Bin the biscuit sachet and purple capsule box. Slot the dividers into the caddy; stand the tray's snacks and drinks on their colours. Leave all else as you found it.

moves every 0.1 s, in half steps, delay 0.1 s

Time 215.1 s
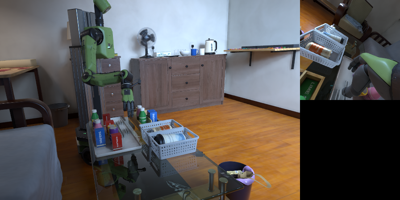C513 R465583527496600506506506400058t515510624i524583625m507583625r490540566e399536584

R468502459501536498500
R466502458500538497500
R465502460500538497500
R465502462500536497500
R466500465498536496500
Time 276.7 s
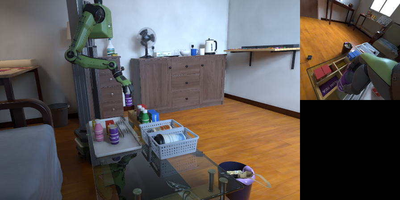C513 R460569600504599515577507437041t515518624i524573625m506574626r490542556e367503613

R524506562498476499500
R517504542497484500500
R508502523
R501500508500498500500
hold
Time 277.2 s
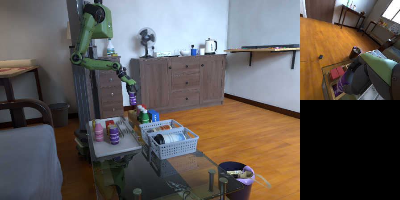C513 R464571610502599514585506448041t515518624i524573625m506574626r490542556e370506622

hold
hold
R502512501
R504528501500498500500
R504542501
R502554501500498500500
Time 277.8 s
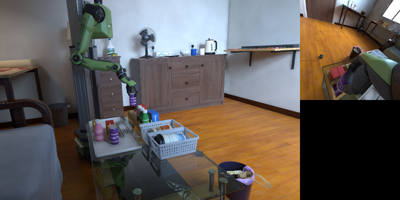C513 R465575610502599514585505448041t515518624i524573625m506574626r490542556e372507623

R499560502500498500500
R500558500
R501552498
R498542499500498500500
R500530500
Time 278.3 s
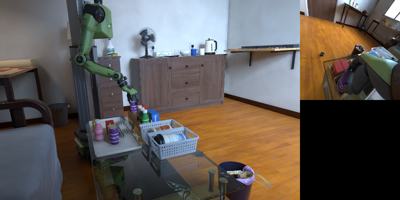C513 R465590610502599514586506450041t515518624i524573625m506574626r490542556e378509625

R500520500
hold
hold
hold
R498504499t501508499i499497499m500496499
Rt499500500i500499500m500499500
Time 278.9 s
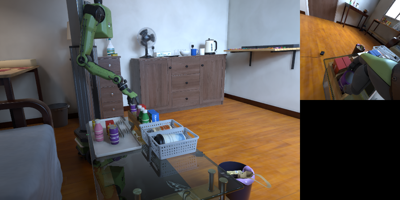C513 R465594610502599514586505450041t515517624i524573625m506574625r490542556e379509626

R500502500t500499500i500502500m500502500
R500498500t500498500i500503500m500503500
R498486499500500500500t500497500i500504500m500504500
R498470499t500493500i500509500m500508500r500499502
R501454496500502500500t500495500r500499505
R498448489502508501500t500498500r500498506
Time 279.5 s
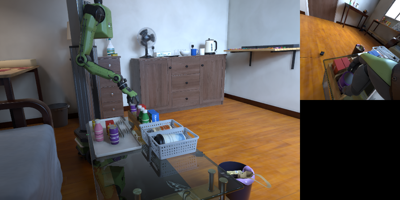C513 R465589609502599514586505450055t515511624i524580625m507581626r490542557e376508625

R497460470505516504500m500501500r500499506
R497478453505526506500r500499505
R494492444507532508500r500500503
R492500440507536508500r500500502
R493502438507536508500
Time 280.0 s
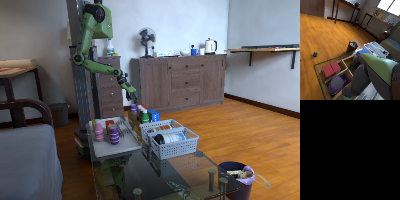C513 R463582599501598519573512433058t515510624i524583625m507583626r490540565e376506615

R492502440504536508500
R489502440504538508500
R490500443502538507500
R487500443501536506500
R487502446501536506500
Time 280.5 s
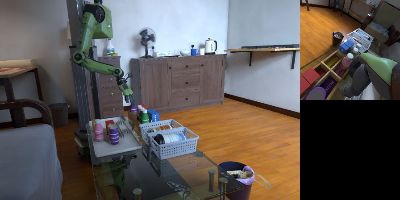C513 R461583585502597523547519414058t515511624i524583625m507583626r490540566e379505608

R487502446501538506500
R486500448499538504500
R485500449498536506500
R485500452498536506500
R484500454498538506500
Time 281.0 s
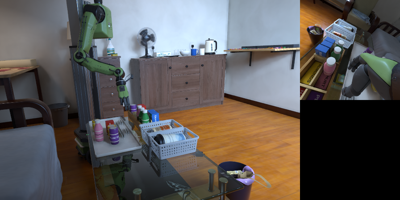C513 R457583571505597522514521403058t515511624i524583625m507583626r490540566e384504602

R483502455496538505500
R482500457496538505500
R481500459495536504500
R479500460495536504500
R481500461494536505500
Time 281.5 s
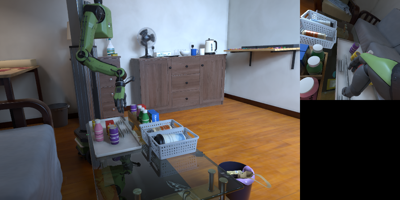C513 R453584559508598517478518404058t515511624i524583625m507583626r490540566e389503597

R480500463494538505500
R480500466494538505500
R479500467494536505500
R479498467492536504500
R478498469492536504500
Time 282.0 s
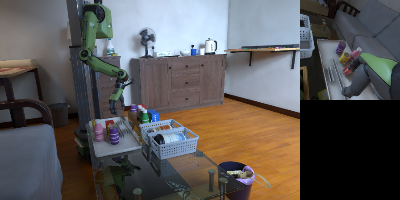C513 R447584548508599507442510419058t515511624i524583625m507583626r490540566e397502594

R476498472492536504500
R477498473490536503500
R478498476489536505500
R477496478491536506500
R478496479489536505500
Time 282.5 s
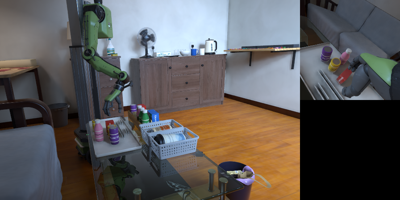C513 R441584541505600496418502443058t515511624i524583625m507583626r490540566e405500591

R477500481489534505500
R477506483490530503500
R484516488496522499500
R492524494498512496500
R496516499
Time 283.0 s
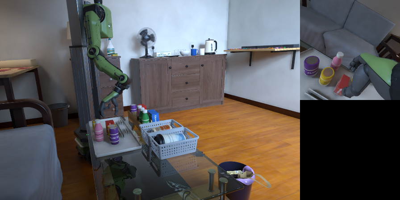C513 R435586536501599488406497466058t515511624i524583625m507583626r490540566e412499590

hold
R500500500
hold
hold
R500512500500498497500
R497522500500498493500
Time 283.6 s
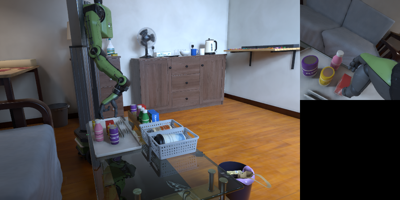C513 R435588536502599488405498468058t515511624i524583625m507583626r490540566e413499590

R498526499502498494500
R498524499504500495500
R497522500504500495500
R499518502501498496500
R500510500
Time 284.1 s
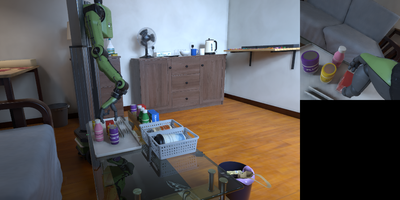C513 R434595536507599490406503467058t515511624i524583625m507583626r490540566e418498591

R500504500500500497500
hold
hold
Rt500505500i500496500m500496500
Ri500495500m500495500
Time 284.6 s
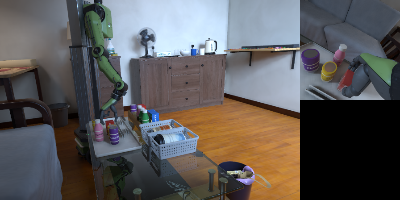C513 R435596536509599490406505466058t515511624i524583625m507583626r490540566e418498591

Rt500505500i500495500m500495500
Rt500504500i500495500m500495500
Rt500504500i500495500m500494500
Rt500504500i500495500m500494500
Rt500502500i500499500m500499499
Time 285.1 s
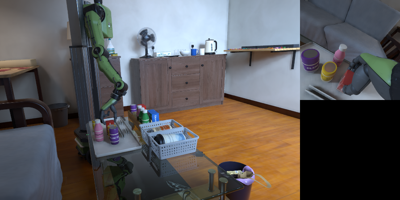C513 R435596536509599490406505466044t515516625i524575626m507575626r490540566e418498591

Rt500507499i499499500m500498499r500500499
Rt501511498i499497499m500496498r500500497
Rt501512498i499495499
R500496500t501512498i500493499m499493498r500500497
R503488500502502504500r500500497
R507476498501502508500r500500497
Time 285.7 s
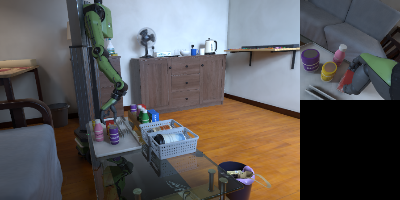C513 R435596536509599490406505466043t515518624i523575625m506576625r490540563e418498591

R512462501500502510500r500500497
R513454512499504509500
R524454535495506504500t500511499m500494499r500501497
R531458560491510499500
R532460578492514494500
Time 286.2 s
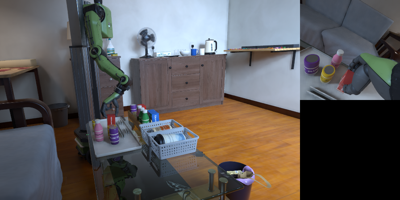C513 R439585540502599487404498470042t515518624i524575625m506575625r490541558e411501592

R531462587491516491500r500501499
R527464592492518487500
R523464591493518485500
R520466589496516485500i499495499r499501499
R514470579496516485500
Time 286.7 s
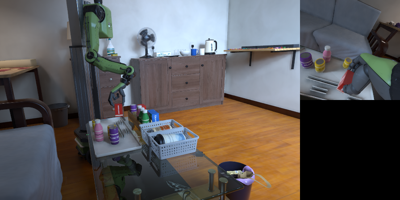C513 R447574563510597479401507486042t515517625i524575625m506575625r490542556e401506602

R508478560498512489500
R505486541500508493500
R505492521
hold
R502500501500500500500
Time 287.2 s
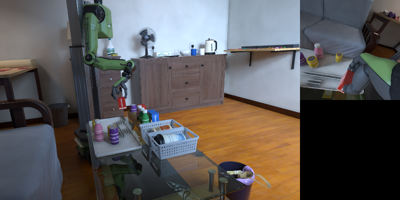C513 R449569575515596477401514493042t515517625i523575625m506575625r489543556e398508607

hold
R500500500 B500500501
B500500509
B500500525
B500500543
R502500501 B500500556
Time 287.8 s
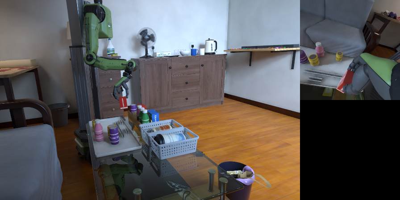C513 R454569578517596478402515489042t515518625i523575625m506575625r489543556e403508607

B500500563
B500500566
B500500563
B500500555
B500500542
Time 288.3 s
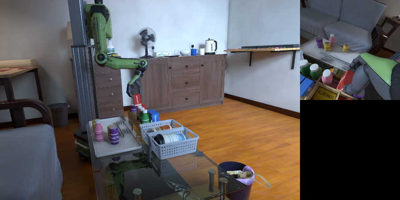C513 R476570596521596482407514466042t515518625i523575625m506575625r489543556e420508612

B500500526
hold
R498500499
hold
hold
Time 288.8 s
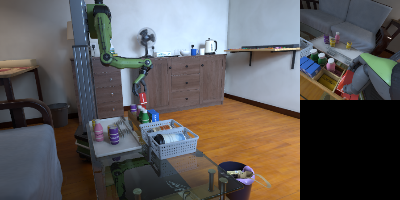C513 R481570601522596484410514460042t515518625i523575625m506575625r489543556e423508614

hold
R506508499501502506500
R511518498502504511500
R516526499504506515500
R517530500504506518500
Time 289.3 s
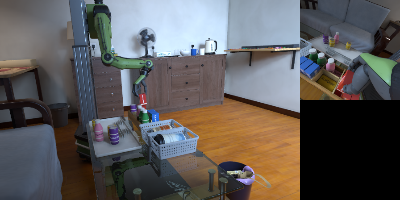C513 R482572601517597484408510462042t515518625i523575625m506575625r489543556e429508616

R512536501505504514500
R506544502504502508500
R503554500505502504500
R501558498504502501500
R500554497504500498500
